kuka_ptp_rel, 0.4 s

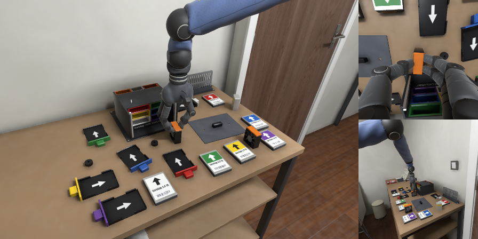R joints 104 24 -120 95 -64 10 81, 804 -103 870, 1 0 -100, 18 98 1, 18, tips 0 -21 175, 15 20 178, -15 20 177. Torso joints 691. Base. Camera 187 274 1388, 70 -44 -56, -51 -86 4

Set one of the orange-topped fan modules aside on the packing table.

PTP_REL {A1 1.22, A2 -0.54, A3 1.13, A4 -0.09, A5 -1.43, A6 1.32, A7 0.44}
GRIP(3.3)
